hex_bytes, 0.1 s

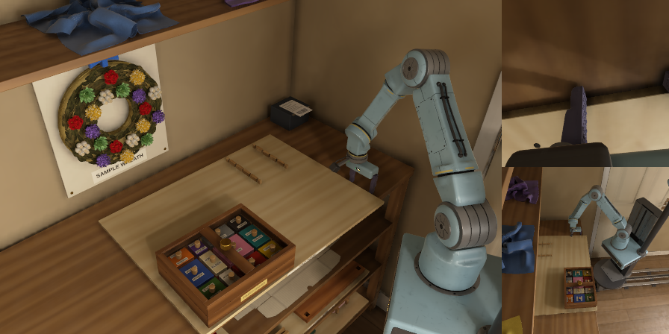R 354 999 1250, 1 100 -1, 66 -1 -75, 72. Camera 1015, 0 60 80, 100 0 0

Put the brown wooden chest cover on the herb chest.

7A97EF7FC800800800000
